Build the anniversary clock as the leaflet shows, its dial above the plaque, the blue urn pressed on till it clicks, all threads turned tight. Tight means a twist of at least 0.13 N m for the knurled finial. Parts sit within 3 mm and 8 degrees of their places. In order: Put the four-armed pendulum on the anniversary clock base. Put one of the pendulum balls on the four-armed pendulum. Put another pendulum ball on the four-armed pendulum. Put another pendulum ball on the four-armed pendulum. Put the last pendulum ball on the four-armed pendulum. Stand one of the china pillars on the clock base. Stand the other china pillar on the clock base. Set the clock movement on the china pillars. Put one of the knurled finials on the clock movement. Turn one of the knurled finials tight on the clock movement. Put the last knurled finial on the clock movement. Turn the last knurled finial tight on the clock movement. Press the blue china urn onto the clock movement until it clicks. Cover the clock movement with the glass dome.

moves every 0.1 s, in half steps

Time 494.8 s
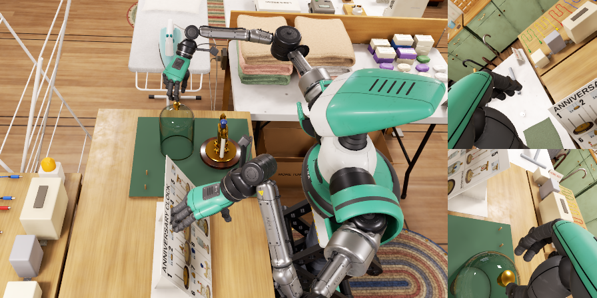C547 R481760553500600500454500411038t515521625i524573626m506573626r490540566l478539560e573714576 L506712390500600499600500504096t515512623i521394624m504394625r487393622l472396602e562724341

R493524505
hold
hold
R502500503
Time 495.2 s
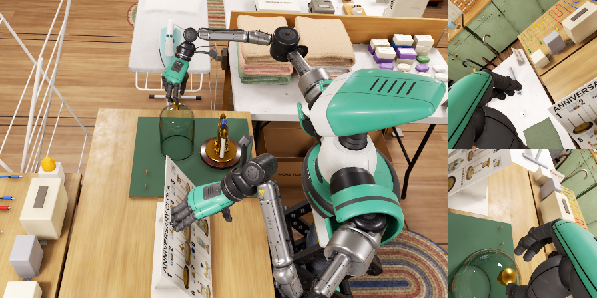C547 R480761553500600500455500411038t515521625i524573626m506573626r490540566l478539560e572715576 L506711390500600499600500504096t515512623i521394624m504394625r487393622l472396602e562724341

R501504504
R499522506
R496540508
R499550508
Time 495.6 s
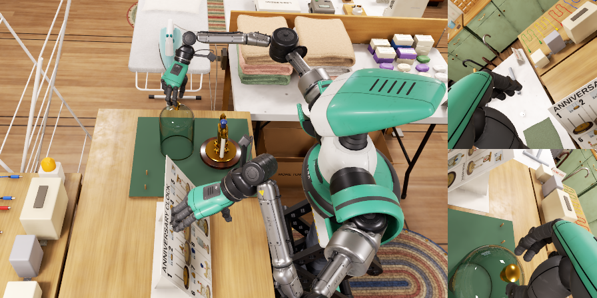C547 R480767554500600500455500411038t515521625i524573626m506573626r490540566l478539560e571716576 L506712390500600499600500504096t515512623i521394624m504394625r487393622l472396602e562724341

R501548504t500504500i500496500m500496500
R502538503t500507500i500494500m500494500
R502526503i500494500
R502514503t500506500i500494500m500494500
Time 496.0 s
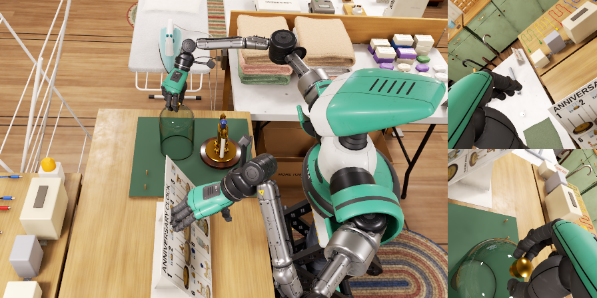C547 R480774554500600500455500411026t515527625i524567626m506568626r490540566l478539560e571718576 L506712390500600499600500504096t515512623i521394624m504394625r487393622l472396602e562724341

Rt500505500i500494500m500494500
R501502502t500505500i500494500m500494500
Rt500505500i500494500m500494500
Rt500501499i500494499m500498499
Rt501506498i499496499m500497498
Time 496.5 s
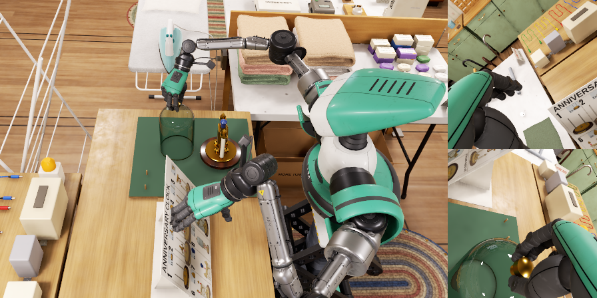C547 R479774554500600500455500411016t515530625i525561626m506562626r490540566l478539560e571718576 L506712390500600499600500504096t515512623i521394624m504394625r487393622l472396602e562724341

Rt502516494i498493497m500493496r500500497l501501498
Rt503525491i497489496m500489495
Rt502519494i498492497m500493497r500500497l501501497
Rt502516495r500500497l501500497
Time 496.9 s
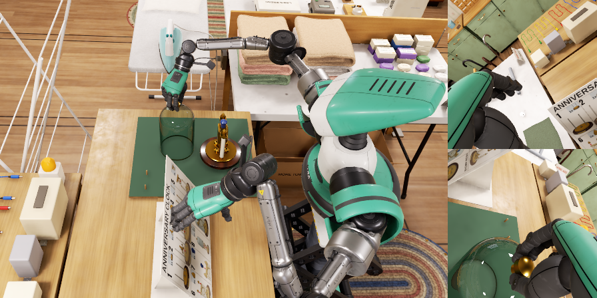C547 R480774554500600500455500411012t515533624i523560625m506560625r490540563l479540558e571718576 L506712390500600499600500504096t515512623i521394624m504394625r487393622l472396602e562724341

Ri499492497r500500497
Rt501517495i499491497r500500497l500500498
Rt501517494m500493497r500500497l500500498
hold
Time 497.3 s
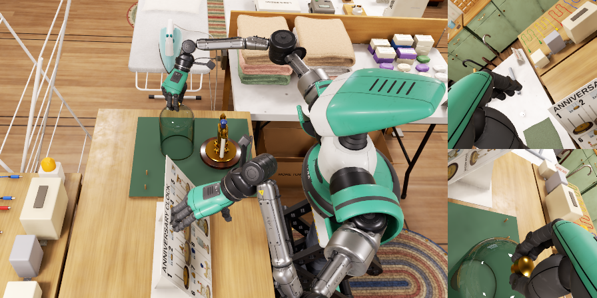C547 R479774554499600500455500411012t515534624i524560625m506560625r490540560l479540554e571718576 L506712390500600499600500504096t515512623i521394624m504394625r487393622l472396602e562724341

R501498502t502518494i498490497m500492497r500501497l500501498
R503496500l500501498
Rt502519493i498490496m499491496l500501498
Ri498489496r500501499
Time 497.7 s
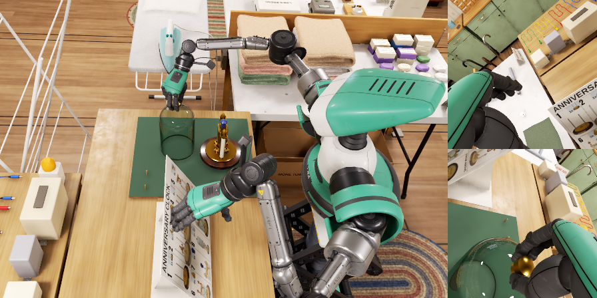C547 R479774554499600500454500411012t515534624i524560625m506560625r490541557l478541552e571718576 L506712390500600499600500504096t515512623i521394624m504394625r487393622l472396602e562724341

Rt502520492m499490495l500501499
Rt502522491i497487495m500490495r500501499
R503488500r499501499
R503470500r499501499
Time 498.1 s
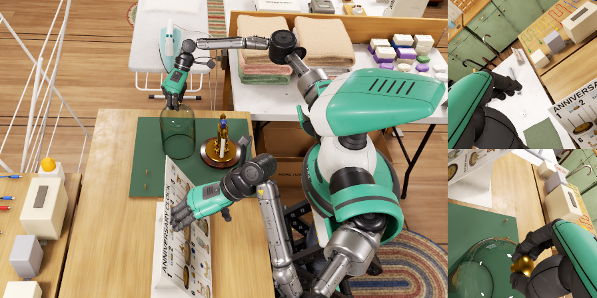C547 R479773554499600500454500411011t515535623i524560625m506560625r490542556l478542551e571718576 L506712390500600499600500504096t515512623i521394624m504394625r487393622l472396602e562724341

R506450501t502521492r499501499
R510430500499502498500
R514420500499504498500e513476501
R519416499500504500500
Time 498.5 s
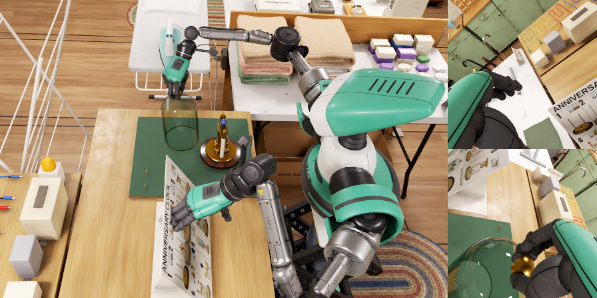C547 R481758554500600500453500412011t515535623i524560625m506560625r489543556l478542551e573715576 L506712390500600499600500504096t515512623i521394624m504394625r487393622l472396602e562724341

R525418497500504500500
R530420498500506500500
R533422499500506500500
R538422498500506500500
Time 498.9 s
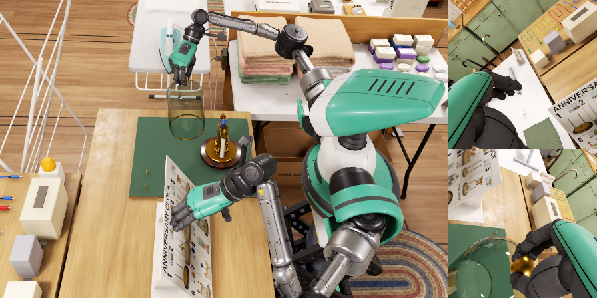C547 R486743553499600500450500414011t515535623i524560625m506560625r489543556l478542551e578713578 L506712390500600499600500504096t515512623i521394624m504394625r487393622l472396602e562724342

R544426496499506498500
R548430495499506498500
R554434496500506500500
R560438494500506500500
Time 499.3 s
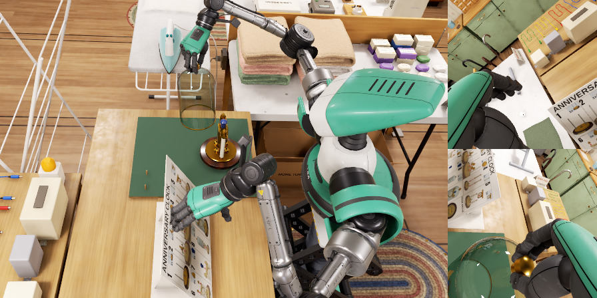C547 R498726552499600500445500417011t515535623i524560625m506560625r489543556l478542551e583714580 L506712390500600499600500504096t515512623i521394624m504394625r487393622l472396602e562724342

R566446493499506498500
R570454492499506498500
R576464493
R577476492499504498500
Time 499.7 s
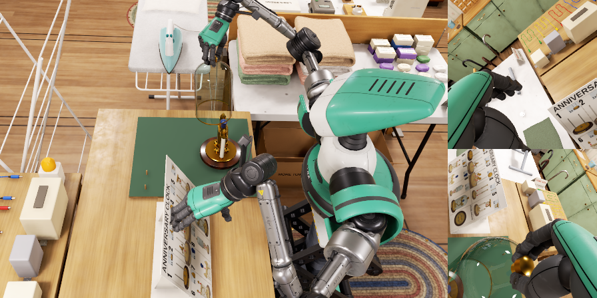C547 R513717550499600500442500419011t515535623i524560625m506560625r489543556l478542551e590718582 L506712390500600499600500504096t515512623i521394624m504394625r487393622l472396602e562724342

R571490494499504498500
R558504496
R541518496499502498500
R523526498
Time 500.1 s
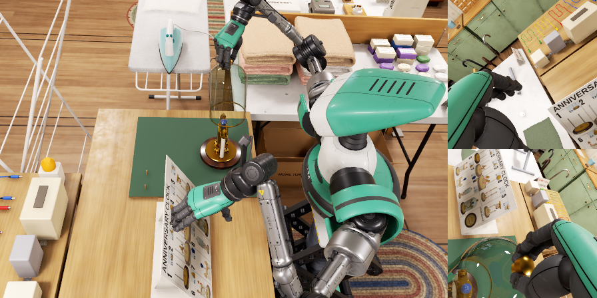C547 R523719549500600500440500420010t515535623i524560625m506560625r489543556l478542551e597726583 L506712390500600499600500504096t515512623i521394624m504394625r487393622l472396602e562724342

R510522500
R504510502
hold
hold
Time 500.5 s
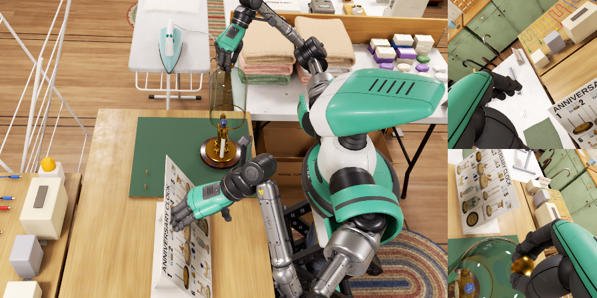C547 R524722549500600500440500420010t515535623i524560625m506560625r489543556l478542551e599728583 L506712390500600499600500504096t515512623i521394624m504394625r487393622l472396602e562724342

hold
hold
R503500500
R504502502
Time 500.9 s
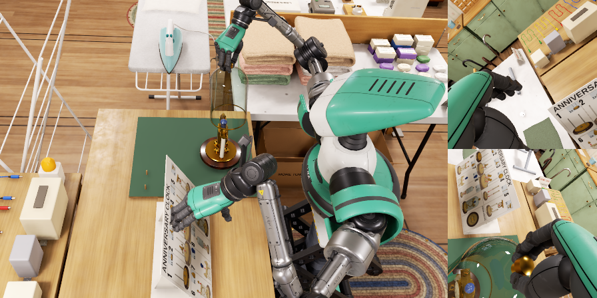C547 R524722548500600500440500420011t515535623i524560625m506560625r489543556l478542551e599728583 L506712390500600499600500504096t515512623i521394624m504394625r487393622l472396602e562724341

hold
hold
hold
R502502503499500506500
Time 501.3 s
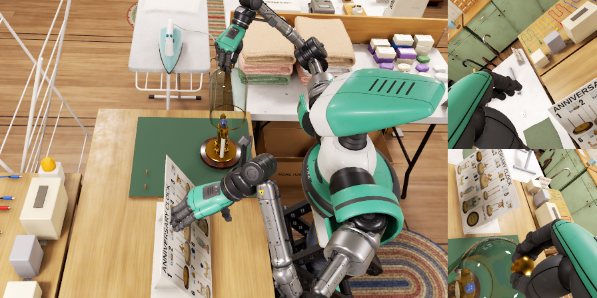C547 R524722549500600500440500420010t515535623i524560625m506560625r489543556l478542551e599728583 L506712390500600499600500504096t515512623i521394624m504394625r487393622l472396602e562724341

R502512506500500510500
R503524505500500510500
R504538502
R504550502e515532497
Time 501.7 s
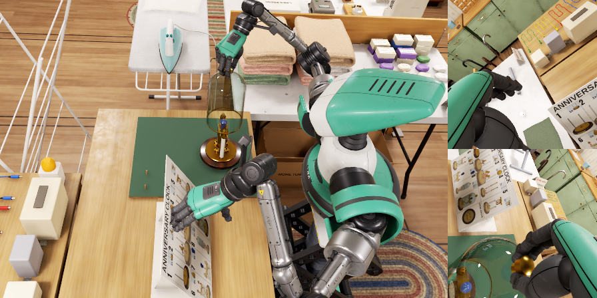C547 R524729549495600500440497420011t515535623i524560625m506560625r489543556l478542551e603733583 L506712390500600499600500504096t515512623i521394624m504394625r487393622l472396602e562724341

R504558502
R503560500
R503560500
R504560502
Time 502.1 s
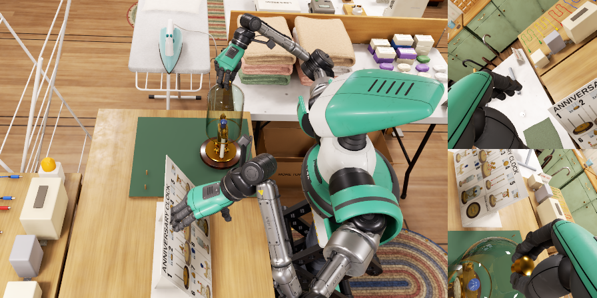C547 R524743549495600500440497420010t515535623i524560625m506560625r489543556l478542551e608740582 L506712390500600499600500504096t515512623i521394624m504394625r487393622l472396602e562724342

R504558502
R503548500e517522493
R503536500
R503518500
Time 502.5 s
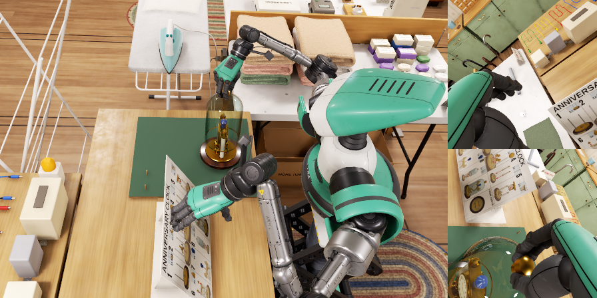C547 R524753549495600499440496420010t515535623i524560625m506560625r489543556l478542551e612744580 L506711390500600499600500504096t515512623i521394624m504394625r487393622l472396602e562724341

hold
hold
hold
R501508504
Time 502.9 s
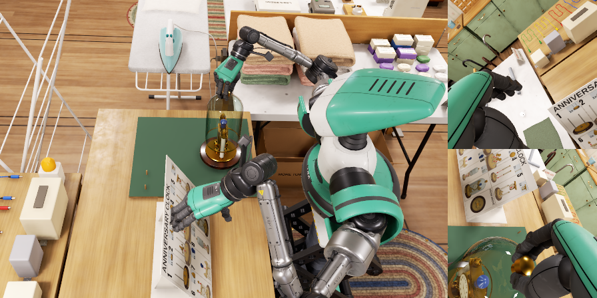C547 R524753549495600500440496420010t515535623i524560625m506560625r489543556l478542551e613744580 L506712390500600499600500504096t515512623i521394624m504394625r487393622l472396602e562724341

R500520507
R502534506
R502540503
R503538500
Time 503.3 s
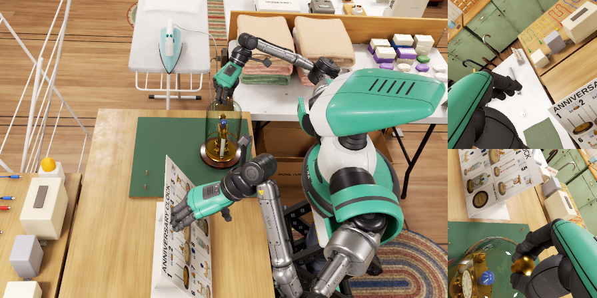C547 R524761550495600499440496420010t515535623i524560625m506560625r489543556l478542551e615746579 L506712390500600499600500504096t515512623i521394624m504394625r487393622l472396602e562724341

R503532500e508514494
R503524500
R503518500
R503514500
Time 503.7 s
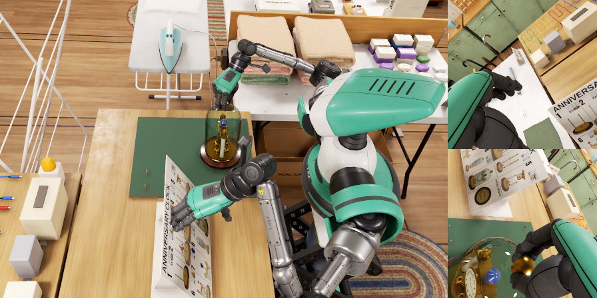C547 R524766550495600499440496420010t515535623i524560625m506560625r489543556l478542551e617748578 L506712390500600499600500504096t515512623i521394624m504394625r487393622l472396602e562724341

R504512502
R502512503
R501512502
R503508500
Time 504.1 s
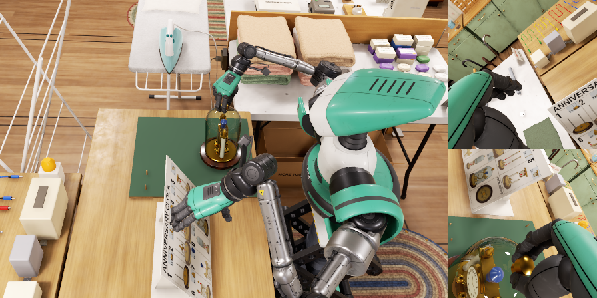C547 R524769550495600499440496420010t515535623i524560625m506560625r489543556l478542551e618748578 L506712390500600499600500504096t515512623i521394624m504394625r487393622l472396602e562724341

hold
hold
hold
R500504503t503515495i498490497m499492496
Rt501505499i499497499m500497499
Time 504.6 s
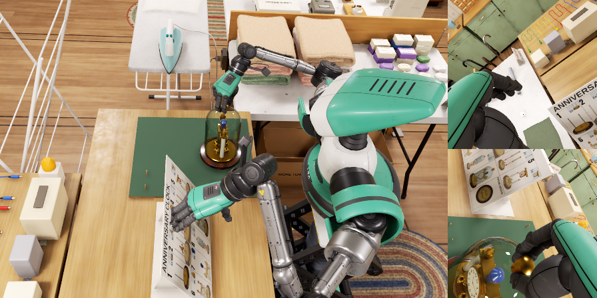C547 R524769549494600499440496420010t515535623i524560625m506560625r489543556l478542551e618748578 L506712390500600499600500504096t515512623i521394624m504394625r487393622l472396602e562724341

Rt500499500i500501500m500501500
Rt499499500i500501500m501502500
Rt499498500i500501500m500503500
Rt499498500i500502500m500503500
Rt499494500i500505500m500507500r500499501l500499501
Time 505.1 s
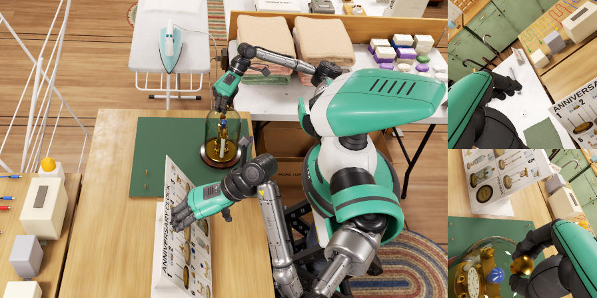C547 R524769549495600499440496420017t515532624i524564625m506563625r489543556l478542551e618748578 L506712390500600499600500504096t515512623i521394624m504394625r487393622l472396602e562724341

Rt500486500i500512500m500513500r501497503l500500503
R502502503t500488500i500513499m500510500r500498506l501498505
Rt501492500i499508500r500499504l501499503
Ri499502500r500500503l501498505
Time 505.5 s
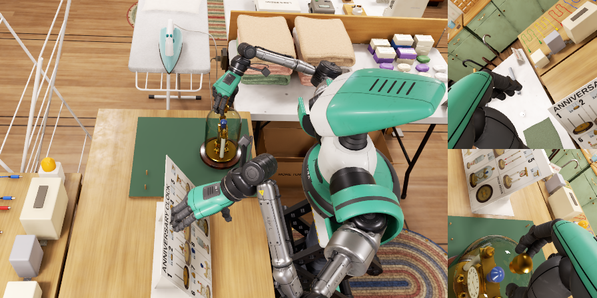C547 R524769550495600499440496420041t515519624i524576625m506574625r490540561l478540555e618748578 L506712390500600499600500504096t515512623i521394624m504394625r487393622l472396602e562724341

Rr500501504
R501500502i500498500
R501484502r500501503l500500502
R502466503r500500502
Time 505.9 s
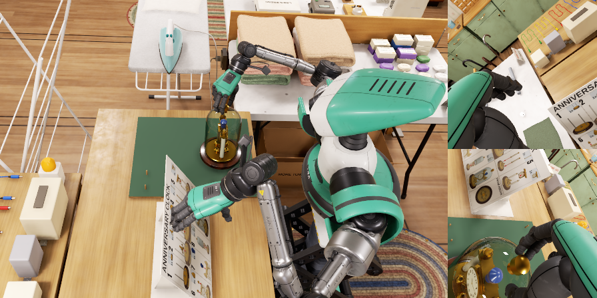C547 R524767550495600499440496420040t515519624i524574625m506574625r490541565l478539559e617748578 L506712390500600499600500504096t515512623i521394624m504394625r487393622l472396602e562724341

R505456504
R509456506e488498504
R523460518e499508498
R538468532e510514493
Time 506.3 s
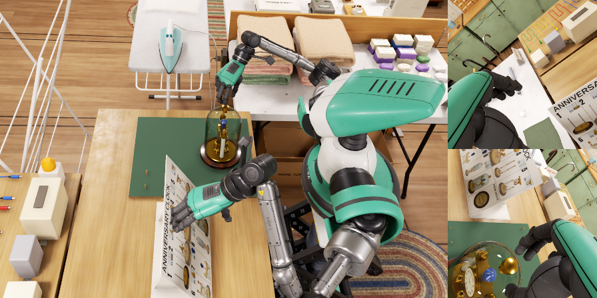C547 R526758551494600500440496420040t515519624i524574625m506574625r490541566l478539560e616748579 L506712390500600499600500504096t515512623i521394624m504394625r487393622l472396602e562724342

R550470540e519518489
R554472542
R547478535
R533486526
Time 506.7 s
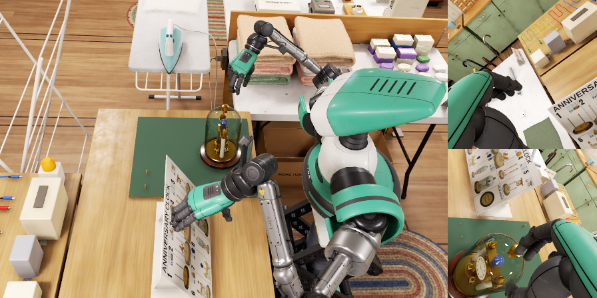C547 R537751560494600499440496420040t515519624i524574625m506574625r490541566l478539560e620751576 L506711390500600499600500504096t515512623i521394624m504394625r487393622l472396602e562724341

R518494514
hold
hold
hold
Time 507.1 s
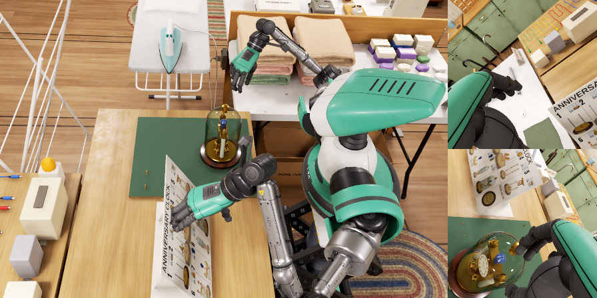C547 R538751561494600500440496420040t515519624i524574625m506574625r490541566l478539560e621751576 L506712390500600499600500504096t515512623i521394624m504394625r487393622l472396602e562724341

hold
hold
hold
hold
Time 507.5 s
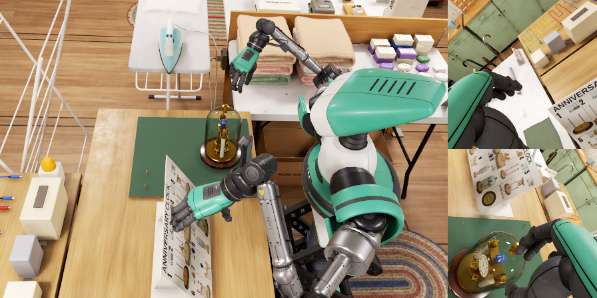C547 R538751561495600500440496420040t515519624i524574625m506574625r490541566l478539560e621751576 L506712390500600499600500504096t515512623i521394624m504394625r487393622l472396602e562724341

hold
hold
hold
hold
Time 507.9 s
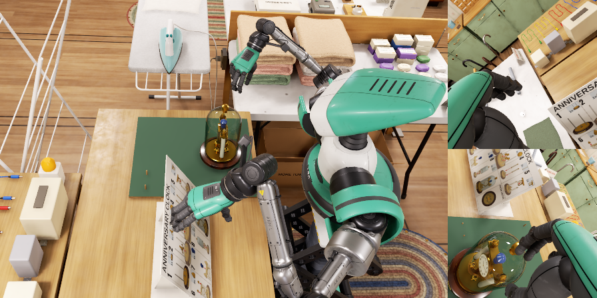C547 R538751561495600500440496420040t515519624i524574625m506574625r490541566l478539560e621751576 L506712390500600499600500504096t515512623i521394624m504394625r487393622l472396602e562724341

done
